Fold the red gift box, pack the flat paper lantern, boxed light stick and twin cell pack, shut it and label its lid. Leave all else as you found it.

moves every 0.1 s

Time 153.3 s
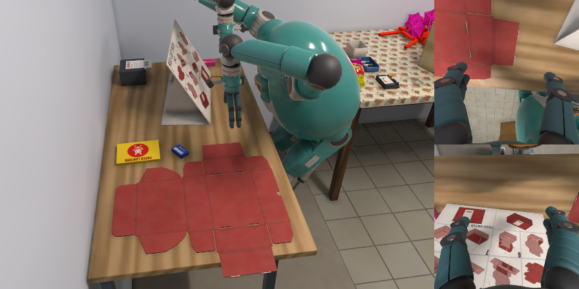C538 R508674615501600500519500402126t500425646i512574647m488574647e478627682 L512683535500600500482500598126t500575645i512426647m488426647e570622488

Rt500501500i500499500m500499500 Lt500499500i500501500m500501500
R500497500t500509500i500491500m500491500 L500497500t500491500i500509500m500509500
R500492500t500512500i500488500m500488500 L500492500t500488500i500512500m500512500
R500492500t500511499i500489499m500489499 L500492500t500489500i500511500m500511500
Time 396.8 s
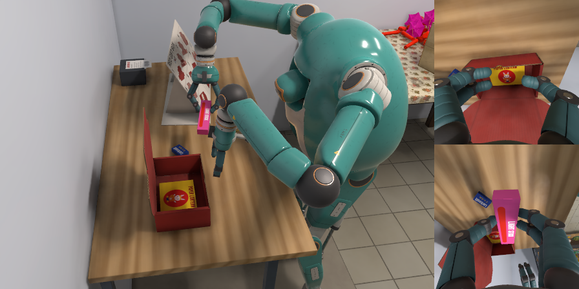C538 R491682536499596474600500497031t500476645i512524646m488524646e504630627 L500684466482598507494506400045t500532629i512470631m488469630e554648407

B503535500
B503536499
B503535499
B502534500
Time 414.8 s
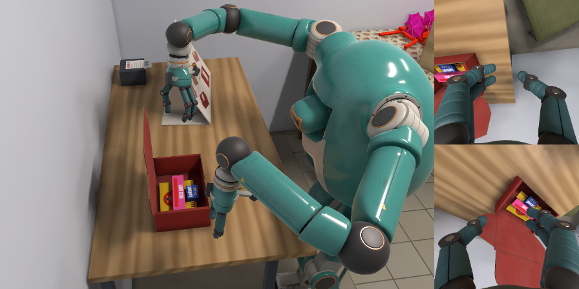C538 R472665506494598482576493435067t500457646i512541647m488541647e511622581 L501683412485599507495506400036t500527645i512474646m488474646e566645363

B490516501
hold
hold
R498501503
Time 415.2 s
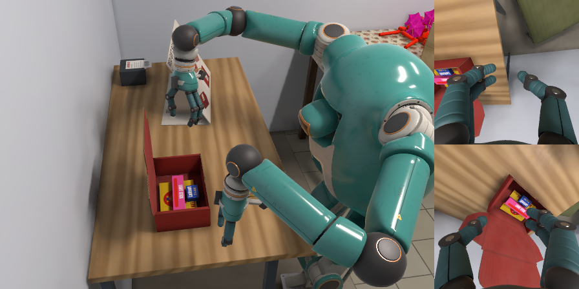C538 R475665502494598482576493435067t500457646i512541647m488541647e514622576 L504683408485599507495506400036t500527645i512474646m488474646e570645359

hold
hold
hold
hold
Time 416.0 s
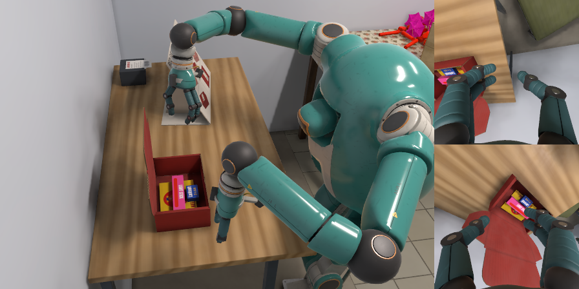C538 R473665503494598480579493440054t500464646i512535647m488535647e514622578 L501681409484598509486507401036t500527645i512474646m488474646e568645361

R483493515496484502500t500502500i500499500m500499500 L473480512503526503500
R482492517496483503500t500506499i500495499m500495499 L471478513503528504500
R482492516496483502500t500501500i500499500m500499500 L471478512503528505500
R482492516496482502500t500506498i500495499m500495499 L471478512503528505500
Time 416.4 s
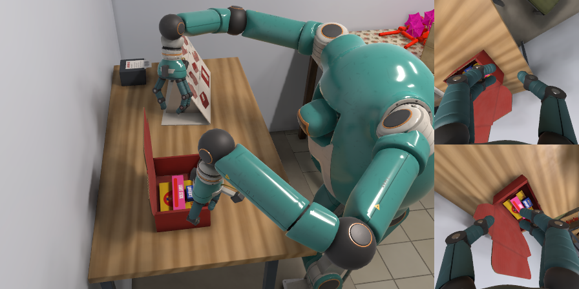C538 R465661510497596472592492461041t500471645i512529646m488529646e515623580 L489671415484597520448509415036t500527645i512474646m488474646e558642367

R482492516496482503500t500502500i500498500m500498500 L470477512502529504500
R482494513496484503500t500503500i500498500m500498500 L470478513502528504500
R482497508497486503500t500507499i500494499m500495499 L470479513502527505500
R481500502499489503500t500501500i500499500m500499500 L469485511502525505500
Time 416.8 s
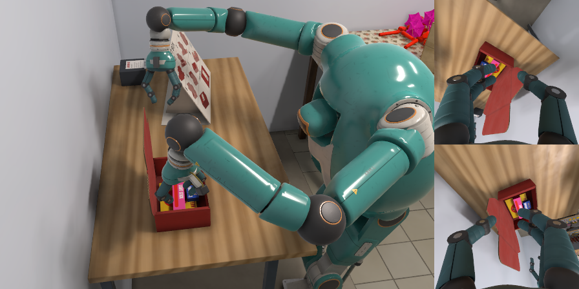C538 R457659515500594466599494486034t500475645i512526646m488526646e514624579 L476662420489595529417507445036t500527645i512474646m488474646e546637377

R480503496500491504500t500498501m500500501 L468491510501521505500
R480507492500494504500i500502501m500501501 L467499510500515506500
R482508491500496504500 L468505509499511506500
R489505494 L481505505498506504500
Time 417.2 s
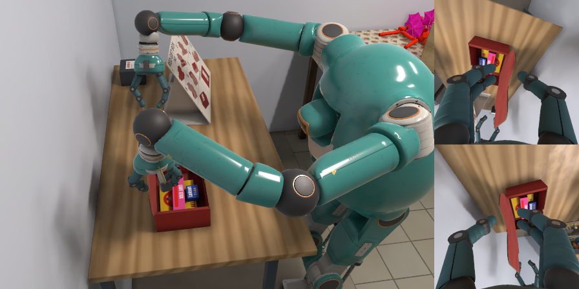C538 R449661512499594466600500496036t500473646i512526647m488526647e511624570 L462661425490594533405501467036t500527645i512474646m488474646e536633390

R496501497500499501500 L494502501
R500499499
L500500499
hold
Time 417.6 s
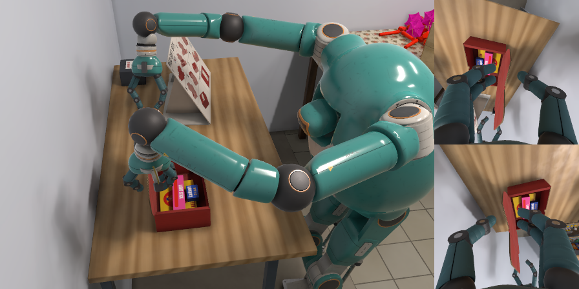C538 R448661512499594466600500497036t500473646i512526647m488526647e511624569 L461661425489594532405499469036t500527645i512474646m488474646e535632391

hold
hold
hold
R499504497500499500500t500505500i500495500m500495500 L500504502t500495500i500504500m500505500
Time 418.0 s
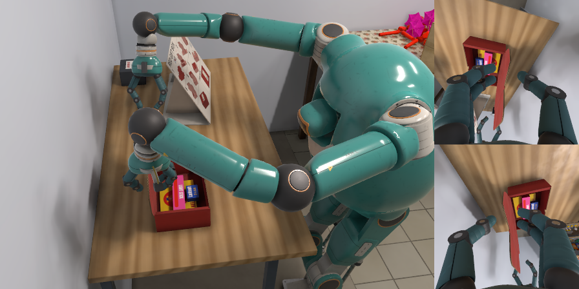C538 R448661512498594466600501497035t500473646i512526647m488526647e511624569 L460661425488594532405499469036t500527645i512474646m488474646e535632391

R498509494500497500500 L499509505501501500500
R497514492500496500500t500502500i500499500m500499500 L498514507500502500500i500504500
R497516490500495500500t500506498i500496499m500496499 L497516508500503500500t500496499i500503499m500503499
R499517490500495500500t500501500i500498500m500499500 L498518509500504500500t500499500i500501500m500501500
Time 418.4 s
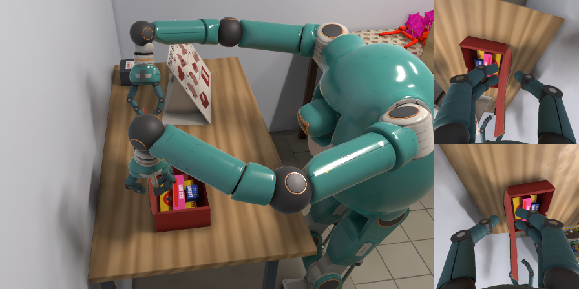C538 R447667508501594465600500504025t500479645i512522646m488521646e510627565 L459667429490594533404499472025t500522645i512479646m488479646e535635392

R500518491500496500500 L499518508500504500500t500496499i500503500m500503500
R500517493500497500500t500498501 L499517507500503500500t500501501i500500501m500500501
R501516493500496500500 L498515507500503500500
R501510496 L499510504
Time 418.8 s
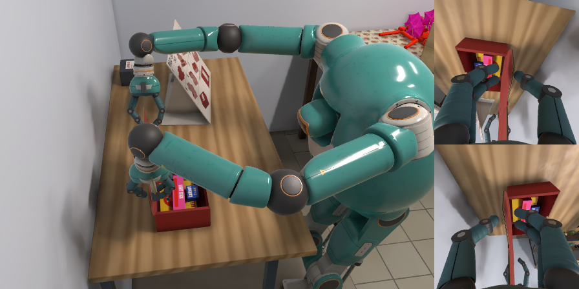C538 R447674505503594466600500509026t500478646i512521647m488521647e509631562 L459674432491594533403499477025t500522646i512479647m488480647e534639394

R500503499e500498500 L500503501500501500500
hold
hold
Rt500505500i500496500m500496500 Lt500495500i500504500m500505500
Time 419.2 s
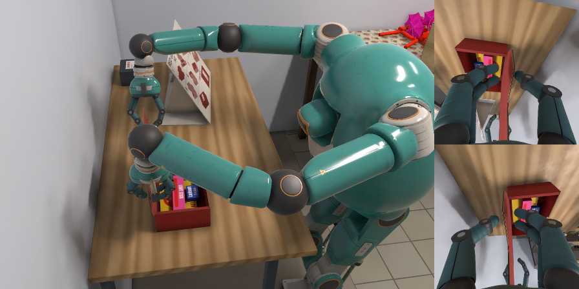C538 R447675505503594466600500509025t500478646i512521647m488521647e509630562 L459674432491594533403499477025t500522646i512479647m488480647e534639395

Ri500495500m500495500 Lt500494500i500505500m500506500
Rt500505500i500495500m500495500 Lt500494500i500505500m500506500
Rt500505500i500495500m500495500 L500500500t500494500i500505500m500506500
Rt500505500i500495500m500495500 Lt500494500i500505500m500506500
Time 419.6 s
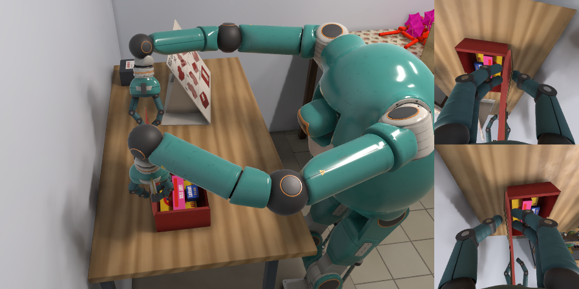C538 R447674505503594466600500509013t500485646i512515647m488515647e509630562 L459674432491594533403499477011t500515646i512485647m488487647e534639395

R500500500t500505500i500495500m500495500 Lt500494500i500505500m500506500
Rt500505500i500495500m500495500 Lt500500499i500506500m500506500
Rt500505500i500495500m500495500 Li500506500m500506500
Rt500505500i500495500m500500499 Li500506500
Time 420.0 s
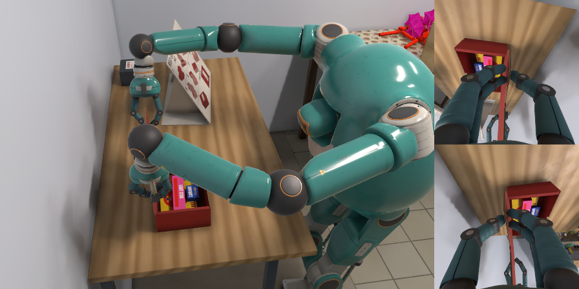C538 R447674505503594466600500509002t500491646i512509647m488510647e509630562 L459674432491594533403499477004t500513645i512492647m488493647e534639395

Rt500504500i500495500m500501500 Lt500499500i500501499m500502499
Rt500503498i500498499m500497499 Lt500495499i500502499m500503498
Rt500506496i500496497m500494498 Lt500492498i500503498m500505497
R500500500500501500500i500495497m500494498 L500500500500499500500
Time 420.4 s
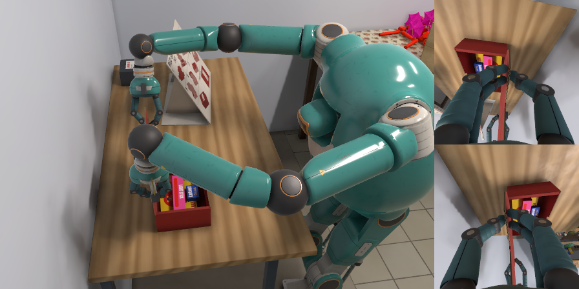C538 R447675505503594466600500509000t500492645i512508646m488510646e509630562 L459675432491594533403499477000t500511645i512494646m488494647e534639395

R502500500500505500500t500506497 L502500500500495500500i500503499m500506498
R503500500500509500500 L503500500500491500500m500507497
R504500500500511500500 L504500501500489500500
R504500500500512500500 L504500501500488500500
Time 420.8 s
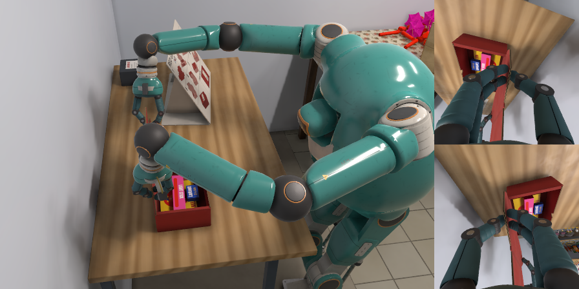C538 R448675505498594466600500495000t500492645i512507646m488510646e510631566 L460674432487594532407499464000t500511645i512495646m488494647e535641392

R505499500500515500500 L505500502500485499500
R507499499500518500500 L506500503500482499500
R508500498501519500500 L506500504499481500500
R507500498501519500500 L506500505499481500500e505501492
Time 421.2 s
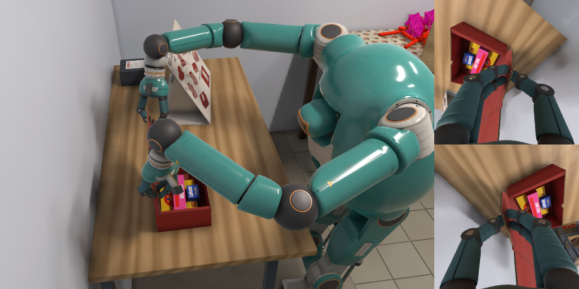C538 R451675505489594469595500469000t500491645i512506646m488510646e512631572 L463674433480594526419499441000t500512646i512496645m488493647e538643388

R507499496500519500500 L505500505500480500500
R507499495500519499500i500499500m500494498e502494505 L505500506500480500500t500493497m500507497
R507500495500519499500 L505500507500481499500
R506499494500519500500 L505500507500481499500
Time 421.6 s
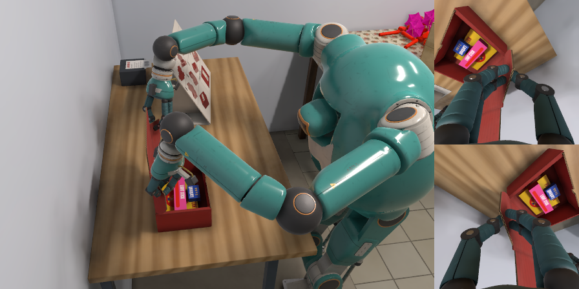C538 R453675504482595473582500443000t500491645i512506646m488510646e513629575 L465674435474595519440500420000t500512646i512497645m488494647e540644386

R506500494501520499500 L504500508499481499500
R506499493501520499500 L504500508499481500500
R507500493499520501500 L504500508500480501500
R508500493499520503500 L506501509500480503500
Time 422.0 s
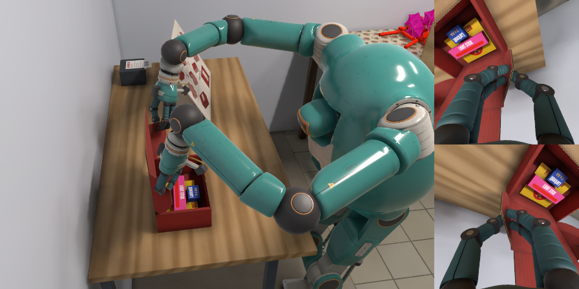C538 R456675502474595480561500421000t500491645i512506646m488509646e512628574 L467674437469595510467499406000t500512646i512497645m488494647e539644387

R509501493499520504500 L507501510500480504500
R509501492498520504500 L506502509500480504500
R508501492498520504500 L505502509501480504500
R507501492498520503500e497497493 L504502509501480504500
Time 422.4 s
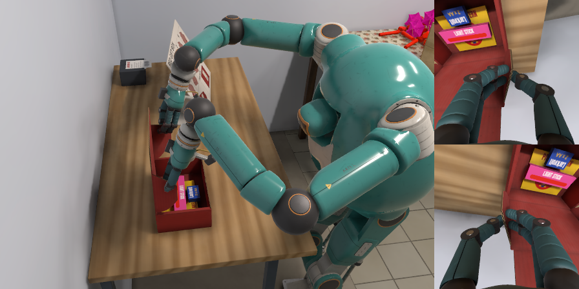C538 R460675499464593488535501406000t500491645i512506646m488509646e512628574 L469675441462593500496499400000t500512646i512496645m488494647e539647388

R506501492497520503500e497497491 L504502509501480504500
R506501492497520503500 L504502509501480504500
R505501492497520504500 L503502509501480504500
R505503492497518504500 L503503508502481504500i500502499m500505498e495500509
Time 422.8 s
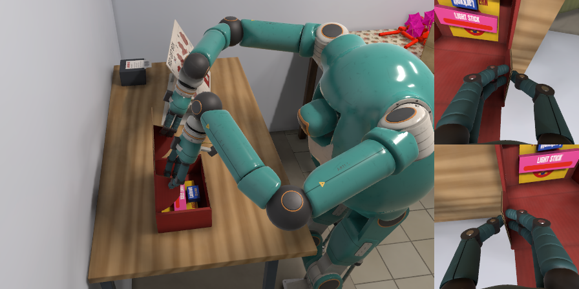C538 R462676497457590496505498400000t500491645i512506646m488509646e511628570 L471676444459590490526501404000t500511645i512496645m488494647e537649393

R508504495498511505500 L506504506501488506500e500498499
R511506499498504507500 L510507503500496508500e505501490
R513508502498500508500 L512509502500500508500e508506487
R513510502497499508500 L512510501500501508500
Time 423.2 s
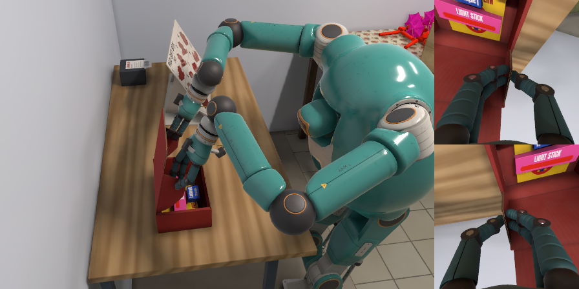C538 R466679497448585496499495400000t500491645i512506646m488509646e511630571 L475679445449585487532505406000t500511645i512496645m488494647e538649390

R513512502497499510500 L513512502499501510500
R513514502498499512500 L513514502498502512500
R513516502498499512500 L513516501498502513500
R513518502498499512500 L512517501498502513500
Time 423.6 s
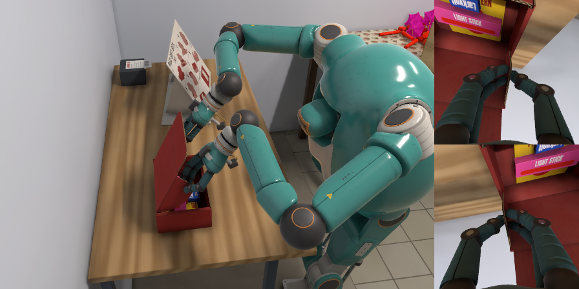C538 R472684498434574492502491400000t500491645i512506646m488509646e513635576 L481684446434574487529509405000t500511645i512496645m488494646e543655386

R511519502498498513500 L511518501498502513500
R509519502499498513500 L510519501498501513500
R508520503499499513500 L509519501497501513500
R507519502499499513500e504519501 L508518501497502512500e515522498
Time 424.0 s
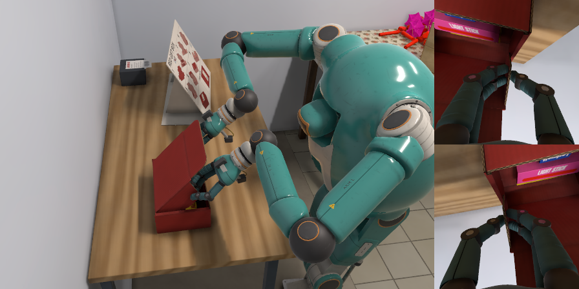C538 R476691498420559488506489401000t500491645i512507646m488509646e515644578 L485691447421559485526511404000t500511645i512496645m488494646e548663383

R506517502500498511500e504515500 L506516500497503510500e514519498
R504514502501497508500 L504513500496503507500i500503498m500504499
R501509501501498504500 L502508499
L500503500499501501500
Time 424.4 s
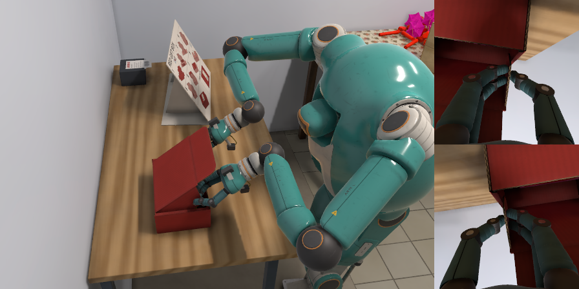C538 R478695499415551486510490401000t500492645i512507647m488509646e516649579 L486695446416552486522509403000t500511645i512496645m488494647e553668382

R499502500501500500500
hold
Rt500505498i500498499m500497499 Lt500495498m500502499
Rt500502500i500499500m500499500 L500500500t500498500i500501500m500501500
R500501500t500499500i500501500m500501500 Lt500501500i500499500m500499500
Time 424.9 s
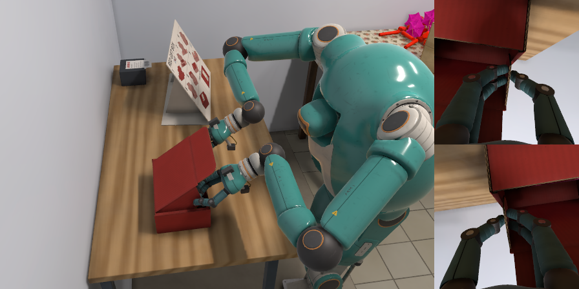C538 R478695499415551486510491401000t500491646i512507647m488509646e516649579 L486695446415551486521509403000t500512646i512495645m488494647e553668382

Rt500498500i500502500m500502500 Lt500502500i500498500m500498500
R499501500t500497500i500504500m500503500 Lt500503499i500496500m500496500
Rt500496499i500505500m500505500 Lt500504499i500495500m500495500
Rt500487499i500513500m500512500 Lt500512499i500486501m500485500
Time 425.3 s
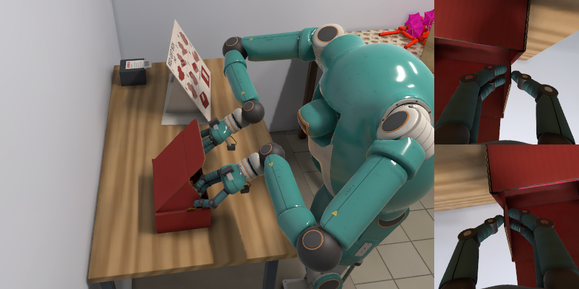C538 R478696499415551486510491401009t500486645i512512647m488513646e516649579 L486695446415552486521509403009t500517645i512491645m488490647e553668382

Rt500481500i500519500m500520501 Lt500522499i500479501m500478500
Rt500476500i500525500m500523501 Lt500525500i500477501m500478500
Rt500474500i500528500m500527500 Lt500525500i500474501m500475500
Rt500474500i500528500m500528500 Lt500514501i500478501m500479500
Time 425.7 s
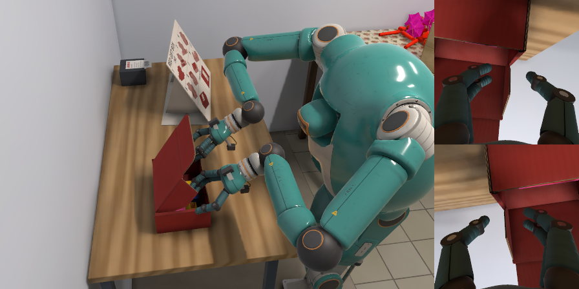C538 R478696499415551487510491401067t500457646i512541647m488541647e516649579 L486695447415551486521509403066t500546645i512463647m488462647e553668382

Rt500476500i500528499m500529499 Li500485500
Rt500473500i500527499m500524500 Lt500501500
Rt500482500i500516500
Rt500488499i500509500m500509500
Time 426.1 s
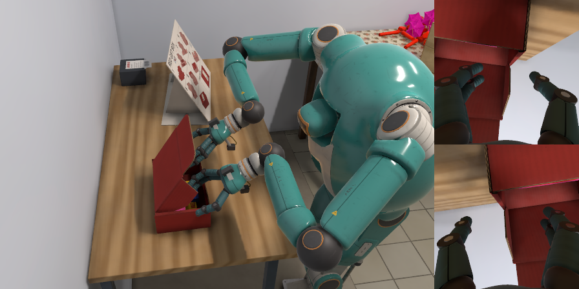C538 R478696499415551487510491401125t500428646i512570647m488570647e516649579 L486695447415551486521509403079t500549646i512452647m488452647e553668382

Rt500496500i500505500m500505500
Rt500498500
hold
hold
L501500500
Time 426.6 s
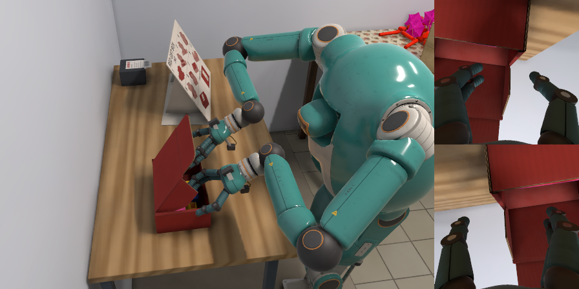C538 R478696499415551487510491401126t500425646i512574647m488574647e516649579 L486695447415552486521509403079t500549646i512452647m488452647e553668382

R502499500 L502499501
R506496501502499499500 L506496501499501498500
R511493503504498497500 L511493501497502496500
R513492503504498497500 L513492501497502496500
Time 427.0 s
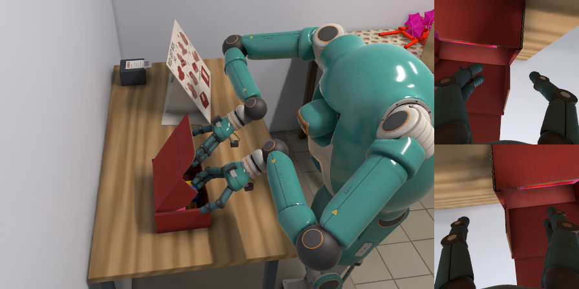C538 R481693500417554487512495401126t500425646i512574647m488574647e516648579 L490693447417554486520505402080t500549646i512452647m488452647e553667382

R513492502504497497500 L513492502497502496500
R513492502504497497500 L513492502497503495500
R512493504505499496500 L512492500497502495500
R507495509506503494500 L510495493496497493500
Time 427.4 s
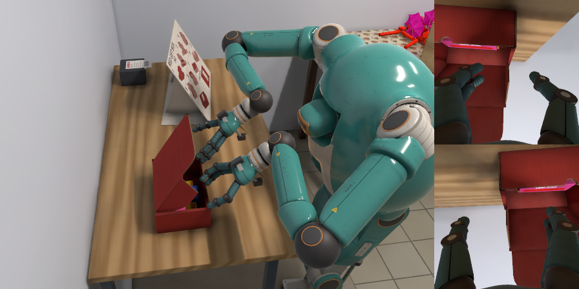C538 R487690501420559489515501401126t500425646i512574647m488574647e516644580 L496690447421559486517500401080t500549646i512452647m488452647e551665381

R501497515507507493500 L507497486495493491500
R496499524508509493500e499487503 L504499477494491491500
R493500531509509494500 L503500469494491491500
R490497534507506494500 L500497464495493492500
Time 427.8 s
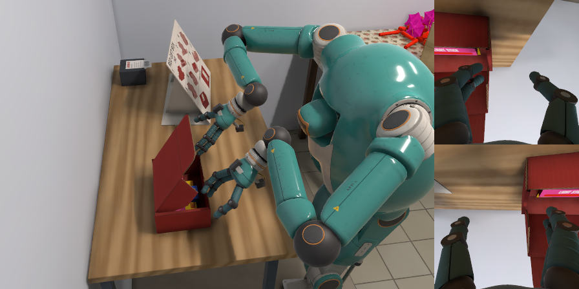C538 R485690513426567505503512401126t500425646i512574647m488574647e516639581 L498690436432568472528488405080t500549646i512452647m488452647e551662380

R486494533506503493500 L494496463498497492500
R484484525506495490500 L477498465504502492500
R483476515507487487500 L459502468511507491500
R483471510507483485500 L450504473514510490500
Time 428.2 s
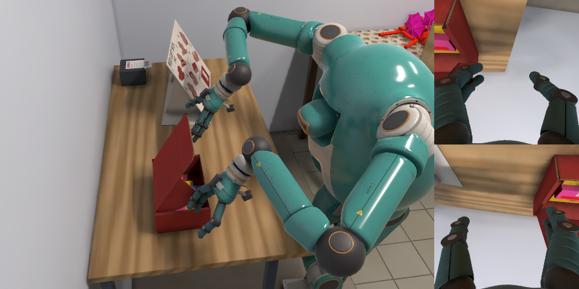C538 R478682522437578505517520403126t500425646i512574647m488574647e521628592 L485690421440578481522493403080t500549646i512452647m488452647e558655370

R483469509506482485500 L447506478515510490500
R485466506505483486500 L446507487516508490500
R487464501505484486500 L447509495515507489500
R489462495504485487500 L450511500513506489500
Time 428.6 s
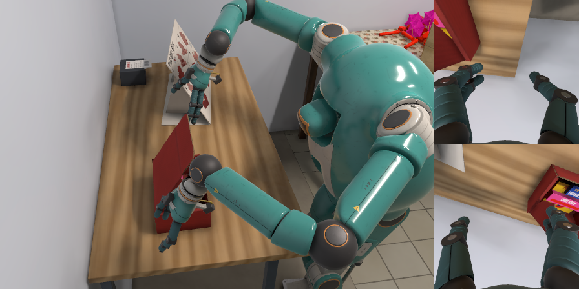C538 R473667524455589497545520413126t500425646i512574647m488574647e525617596 L463693417453588506511513401080t500549646i512452647m488452647e554652372

R491461491502486488500 L455511502512506489500
R492462486502487489500 L464513510509505490500
R492463481503487490500e488483473 L473515521506503492500
R492472472503489491500e484485465 L482517529503501493500
